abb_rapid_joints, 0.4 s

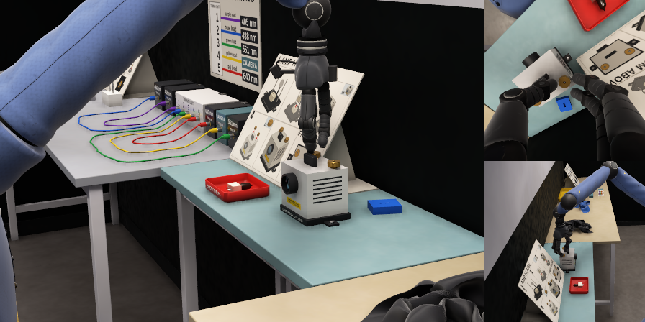R joints 131 5 -119 84 -71 43 110, 792 93 147, 1 0 -100, 56 83 0, 25, tips 0 -24 177, 15 23 178, -15 23 178. Torso joints 449. Base. Camera 170 -1401 525, 29 92 -25, 95 -31 -3
MoveAbsJ [131.1,4.9,-118.6,84.1,-70.5,42.5,110.4], vmax, fine, tool0;
g_MoveTo 24.6;
Set_thumb [0.0,-24.2,176.7];
Set_index [15.2,23.1,177.9];
Set_middle [-15.2,22.7,177.9];
Set_torso [448.9];
Set_base [0.0,0.0,0.0];

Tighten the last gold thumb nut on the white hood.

MoveAbsJ [135.4,2.8,-125.6,85.6,-61.2,46.7,68.8], vmax, fine, tool0;
g_MoveTo 24.8;
Set_thumb [0.0,-24.3,176.7];
Set_index [15.2,22.5,177.7];
Set_middle [-15.2,23.5,177.9];
Set_base [-0.1,0.0,0.0];
